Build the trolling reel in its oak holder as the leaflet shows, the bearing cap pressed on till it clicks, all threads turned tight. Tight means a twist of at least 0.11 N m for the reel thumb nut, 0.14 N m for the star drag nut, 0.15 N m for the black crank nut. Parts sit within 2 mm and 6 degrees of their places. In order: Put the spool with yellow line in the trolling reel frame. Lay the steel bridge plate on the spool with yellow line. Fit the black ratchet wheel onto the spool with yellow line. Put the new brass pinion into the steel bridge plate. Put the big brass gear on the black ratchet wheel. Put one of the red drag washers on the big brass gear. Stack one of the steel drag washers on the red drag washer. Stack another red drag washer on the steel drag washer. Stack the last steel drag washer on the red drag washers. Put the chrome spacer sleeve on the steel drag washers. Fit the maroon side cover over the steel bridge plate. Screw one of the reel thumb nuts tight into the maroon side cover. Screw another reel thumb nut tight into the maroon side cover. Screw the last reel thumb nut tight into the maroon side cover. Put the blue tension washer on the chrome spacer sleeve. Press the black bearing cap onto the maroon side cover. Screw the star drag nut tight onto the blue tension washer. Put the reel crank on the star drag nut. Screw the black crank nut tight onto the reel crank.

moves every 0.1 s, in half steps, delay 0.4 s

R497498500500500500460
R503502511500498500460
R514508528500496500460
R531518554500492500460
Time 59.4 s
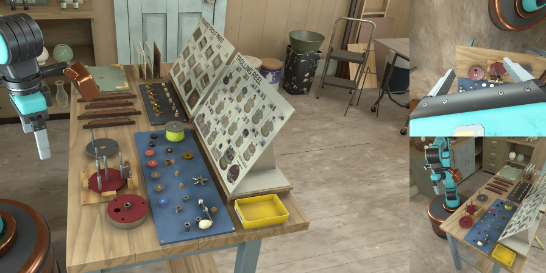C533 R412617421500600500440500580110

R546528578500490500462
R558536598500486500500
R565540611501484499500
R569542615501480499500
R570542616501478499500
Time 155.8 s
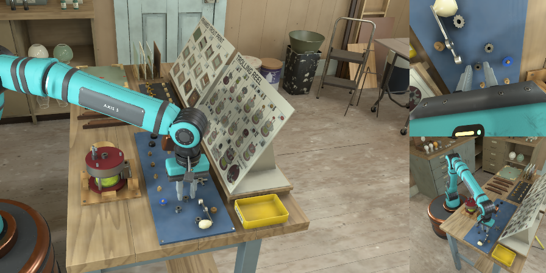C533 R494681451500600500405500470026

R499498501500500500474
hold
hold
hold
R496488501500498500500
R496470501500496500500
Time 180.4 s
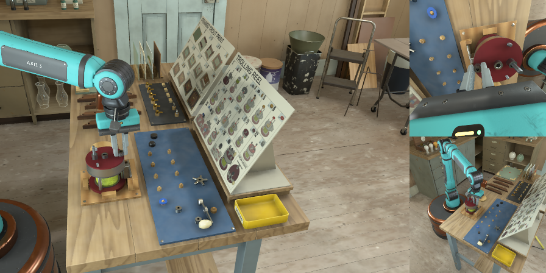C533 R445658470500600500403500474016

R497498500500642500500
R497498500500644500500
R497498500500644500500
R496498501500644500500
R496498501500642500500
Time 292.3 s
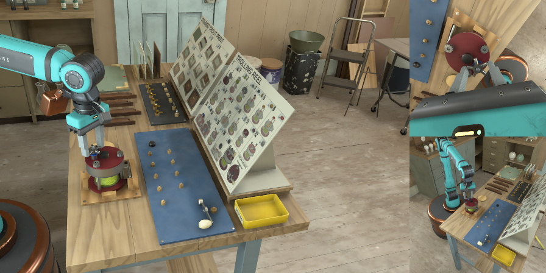C533 R427653465500600499441500420046

R497500500500644500500
R497500500500644500500
R497500500500644500500
R497500500499644499500
R497500500499644499500
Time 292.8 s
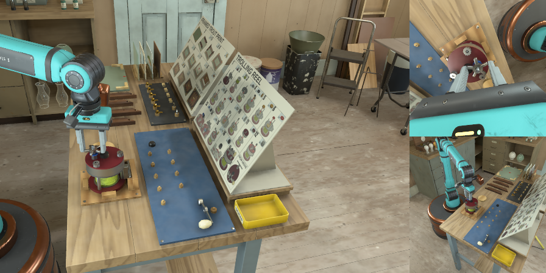C533 R427653465500600500401500510046

R496500499499644499500
R496500499500644500500
R496500499500644500500
R496500499500644500500
R497500500499644499500
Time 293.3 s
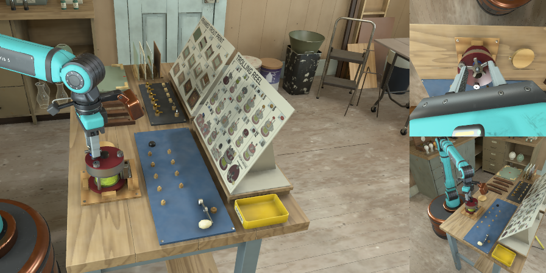C533 R427653465500600500459500591046

R497500500499644501500
R496500501499644501500
R496500501500644500500
R494500500499644501500
R496500499499644501500
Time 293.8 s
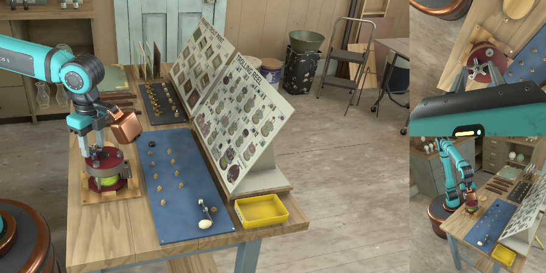C533 R427653465500600501558499581046

R497500500499644501500
R497500500500644500500
R497500500500644500500
R497500500500644500500
R497500500501644501500
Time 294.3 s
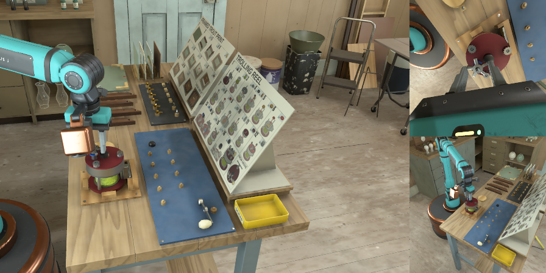C533 R427653465500600500600500490046

R497500500501638501500
R497500500500598500500
R497500500500554500511
hold
hold
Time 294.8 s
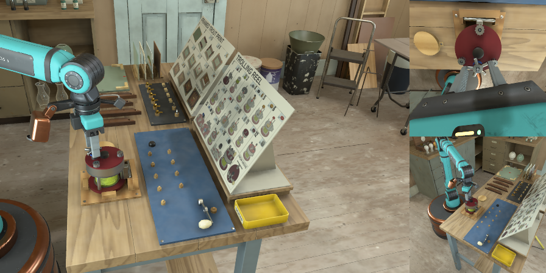C533 R427653465500600500542500409046

hold
R496496501500492500500
R496496501500456500500
R497496500500414500500
R497496500500382500500
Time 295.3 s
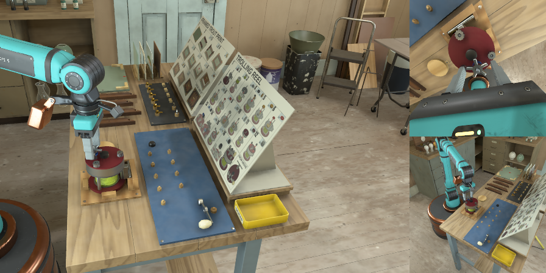C533 R427654465500600500499500400057

R497496500500370500500
R497496500500368500500
R497496500500366500500
R497496500500368500500
R497496500499368499500
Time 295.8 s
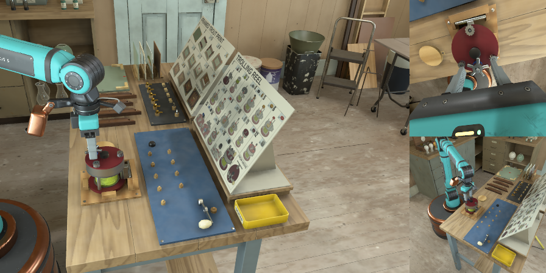C533 R427653465500600500536500407057

R497496500499368499500
R497496500500368497500
R497498500501368499500
R497498500501368499500
R497498500500366500500
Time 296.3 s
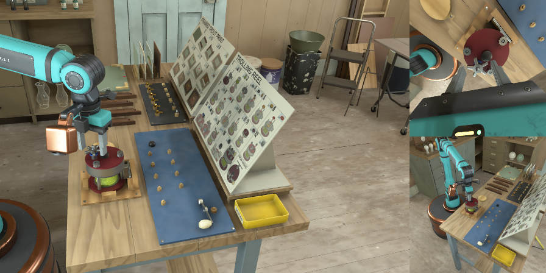C533 R427653465499600500597501477057

R497498503500366500500
R497496503500368500500
R497498500501368499500
R497496500501368499500
R497498500501368499500
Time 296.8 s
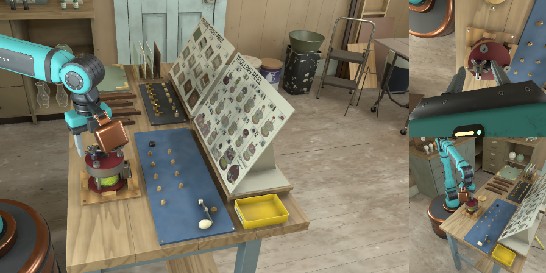C533 R427653465500600500574500568057

R497496500500368500500
R497498500500368500500
R497498500500368500500
R497498500501368499500
R497498500500368500500
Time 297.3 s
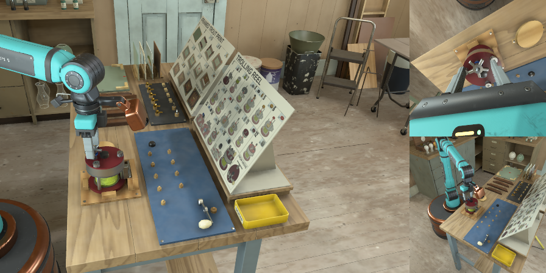C533 R427653465500600500485500599057

R497496500501368501500
R497498500501368501500
R497496500501374501500
R497498500500410500500
hold
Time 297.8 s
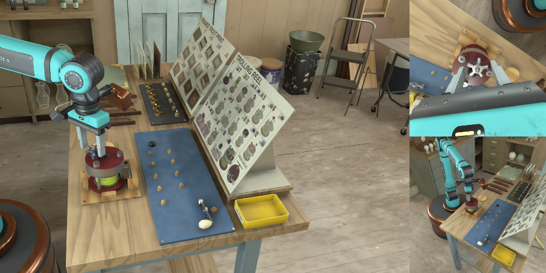C533 R427653465500600500410501544057

R499498501500486500500
hold
hold
hold
R497498500500500500460
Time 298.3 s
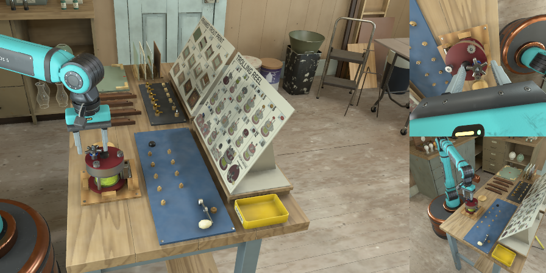C533 R427653465500600500405500468057

R497498500500500500460
R497498500500500500460
R497498500500500500490
R497498500500524500490
R497498500500564500490
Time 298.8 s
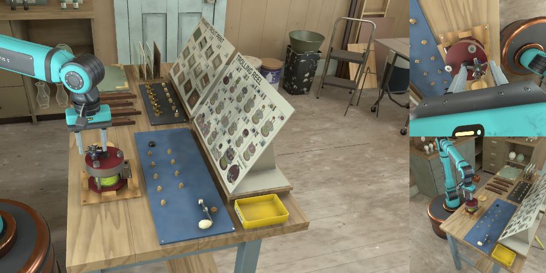C533 R427653465500600500405500467047

R497498500500604500500
R497498500500626500500
R497498500500632500500
R497498500500632500500
R497498500500632500500
R497498500500632500500
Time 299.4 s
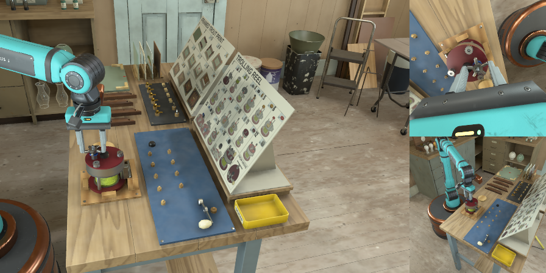C533 R427653465500600500400500496046

R497498500500632500500
R497498500500632500500
R496498501500632500500
R496498501500634500500
R496498501500634500500
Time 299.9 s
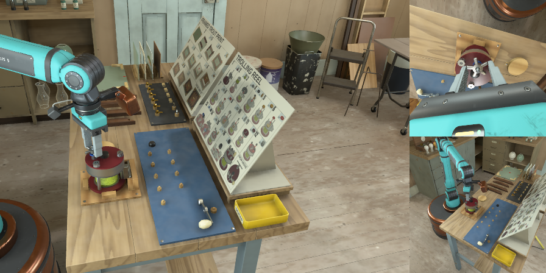C533 R427653465500600500440500580046

R497498500500634500500
R497498500500632500500
R497498500500632500500
R497498500500632500500
R497498500500632500500
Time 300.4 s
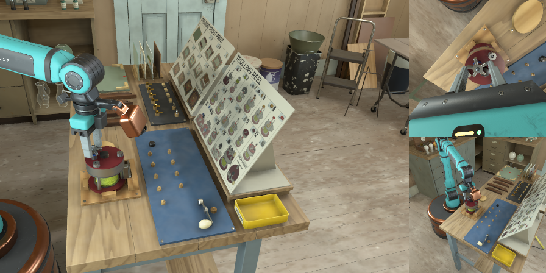C533 R427653465500600500532500595046

R497498500500632500500
R496498501500632500500
R496498501500632500500
R497498500500632500500
R497498500500632500500
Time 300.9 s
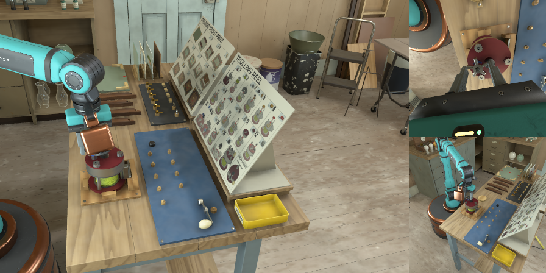C533 R427653465500600500596500527046

R497498500500634500500
R497498500500634500500
R497498500500634500500
R497498500500608500500
R497498500500568500500
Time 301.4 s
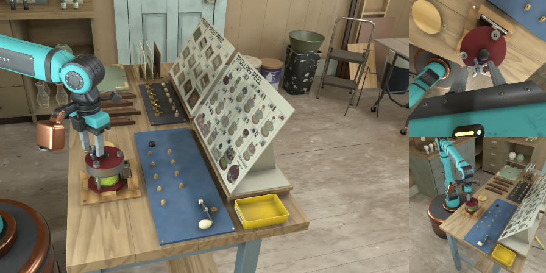C533 R427653465500600500577500436046

R497498500500528500511
hold
hold
hold
hold
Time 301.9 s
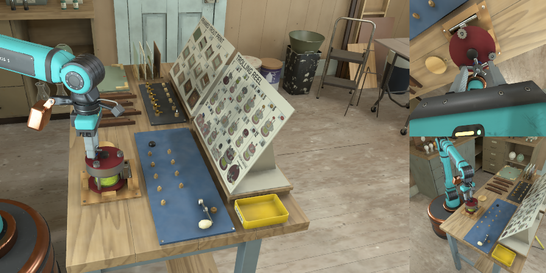C533 R427653465500600500502500400046

hold
R497496500500476500500
R497496500500436500500
R497496500500396500500
R497498500500374500500
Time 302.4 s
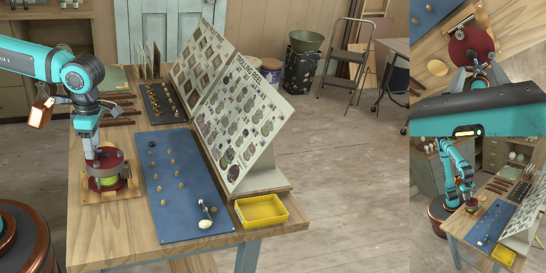C533 R427653465500600500499500400057

R496498501500368500500
R496498501501368499500
R496496501501368499500
R497496500500368497500
R497496500499368499500
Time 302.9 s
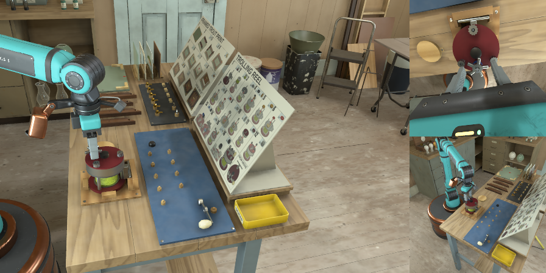C533 R427653465500600500545500411057

R499498501499368499500
R499498501500368500500
R497498500500368500500
R497498500501368499500
R497498500500368497500
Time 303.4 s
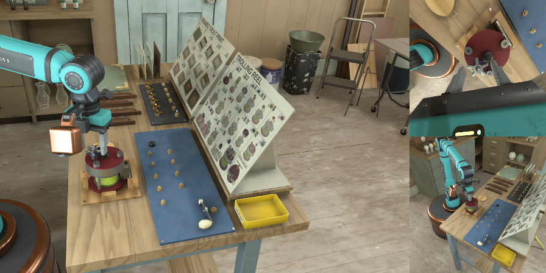C533 R427653465500600500599500487057

R497498500501366499500
R497496500500366500500
R497496500500368500500
R497496500501368499500
R497498500501368499500
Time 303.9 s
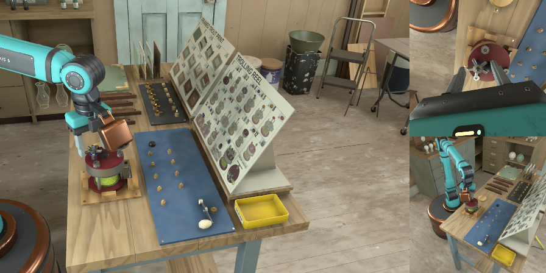C533 R427653465500600500567500574057

R497498500501368499500
R497498500500368500500
R497498500500368500500
R497498500500368500500
R497498500500368500500
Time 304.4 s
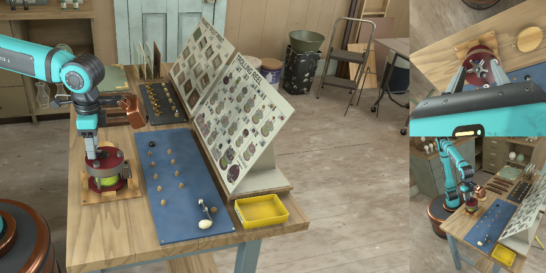C533 R427653465500600500476500597057

R497496500500368500500
R497496500501368501500
R497496500501390501500
R497498500501432501500
R499498501500472500500
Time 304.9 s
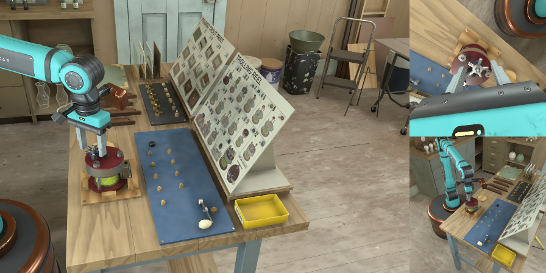C533 R427653465500600500407501535057

hold
hold
hold
R497498500500500500460
R497498500500500500460
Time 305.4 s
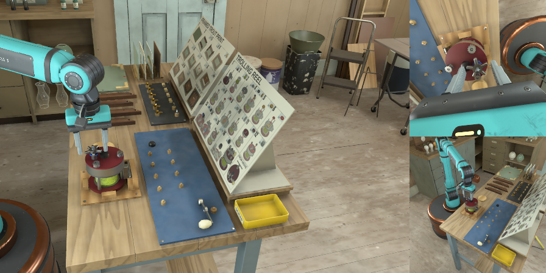C533 R427653465500600501405500468057

R497498500500500500460
R497498500500500500490
R497498500500508500490
R497498500500544500490
R497498500500586500500
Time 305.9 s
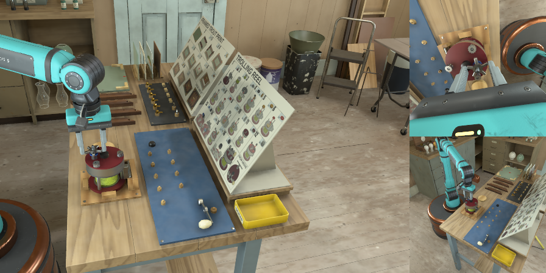C533 R427653465500600500405500468046

R497498500500618500500
R497498500500628500500
R497498500500632500500
R497498500500632500500
R497498500500632500500
R497498500500632500500
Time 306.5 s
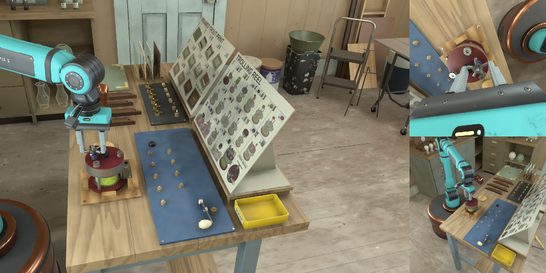C533 R427653465500600500400500506046

R497498500500632500500
R497498500500632500500
R497498500500632500500
R497498500500632500500
R497498500500632500500
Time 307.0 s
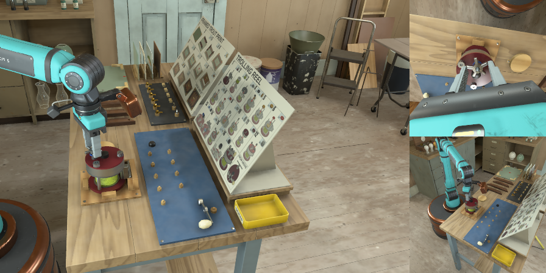C533 R427653465500600500448500585046

R497498500500632500500
R497498500500634500500
R497498500500634500500
R497498500500632500500
R497498500500632500500
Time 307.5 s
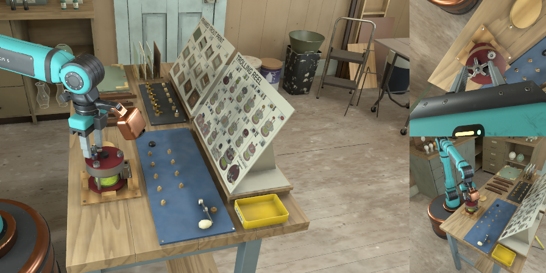C533 R427653465500600500541500591046

R497498500500632500500
R497498500500632500500
R497498500500632500500
R497498500500632500500
R497498500500632500500
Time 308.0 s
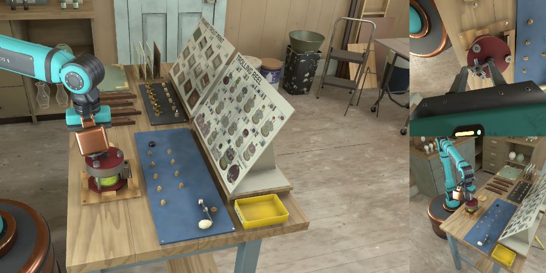C533 R427654465500600500598500518046

R497498500500632500500
R497498500500632500500
R497498500500626500500
R497498500500590500500
R497498500500548500511
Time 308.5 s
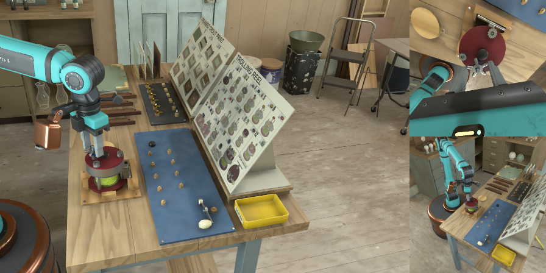C533 R427654465500600500570500429046

hold
hold
hold
R496496501500492500500
R496496501500454500500
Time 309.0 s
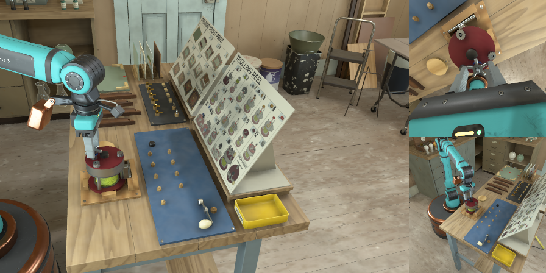C533 R427654465500600500500500400052

R497496500500408500500
R497498500500374500500
R497498500500360500500
R497498500500358500500
R497496500501358499500
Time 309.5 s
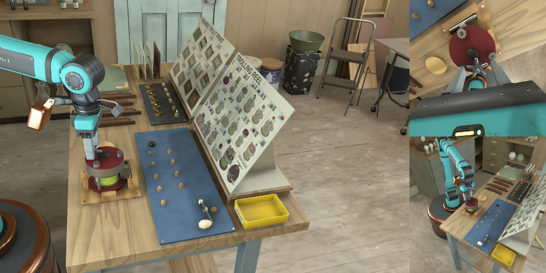C533 R427654465500600500511500401057

R497498500501358499500
R497498500500358497500
R497498500499358499500
R497496500499358499500
R499496501500358500500
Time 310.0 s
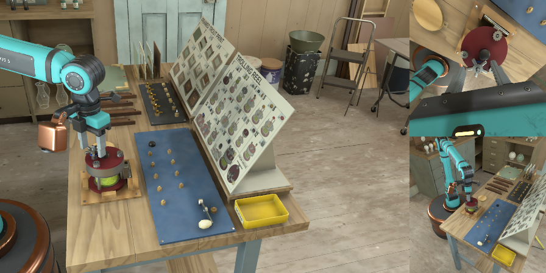C533 R427654465499600500590501457057

R499498501501358499500
R497498500501358499500
R496498501501358499500
R496496501501358499500
R497498500501358499500
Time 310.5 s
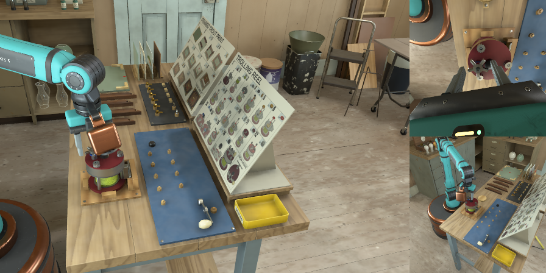C533 R427654465499600500583501556057

R497498500501358499500
R497498500500358500500
R497496500500358500500
R497496500500358500500
R497496500501358499500
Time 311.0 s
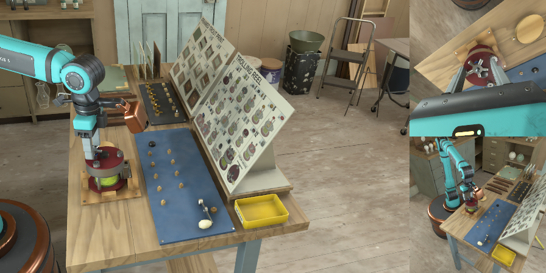C533 R427654465500600500493500600057

R497498500500358500500
R497498500500358500500
R497498500500364500500
R497498500501404501500
R497498500501448501500
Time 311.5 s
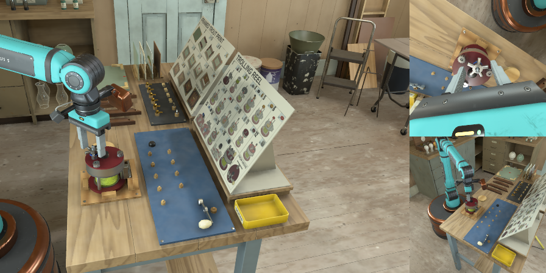C533 R427653465500600500410500544057

hold
hold
hold
R497496500500502500460
R497496500499502499460
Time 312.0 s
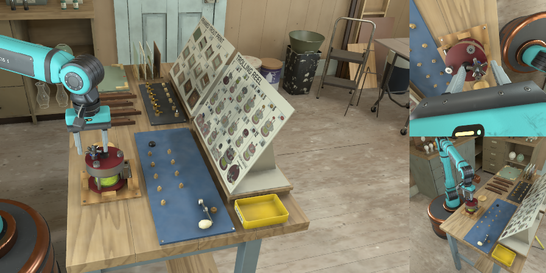C533 R427654465500600500404500472057

R497496500499500499460
R496498501499500499490
R496498501500508500490
R496498501500546500490
R497498500500592500500
R497498500500626500500
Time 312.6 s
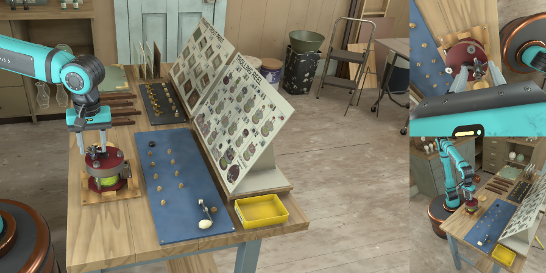C533 R427654465500600500404500472046

R497498500500640500500
R497498500499642499500
R497498500499642499500
R497498500499642499500
R497498500499642499500
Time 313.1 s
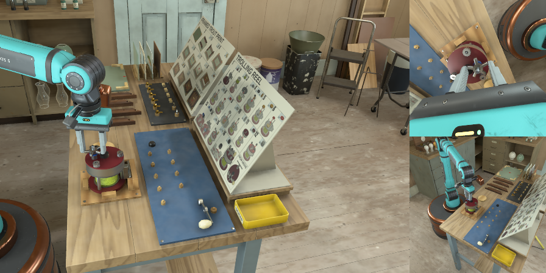C533 R427654465499600500401499513046

R497498500499642499500
R497498500499642499500
R497498500499642499500
R497498500500642500500
R497498500500642500500
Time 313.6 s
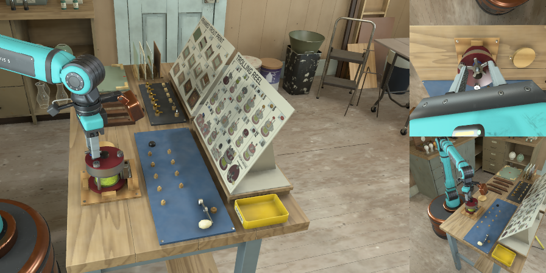C533 R427654465500600500461500592046

R497498500499642501500
R497498500499644501500
R497498500499644501500
R497498500499642501500
R497498500499642501500
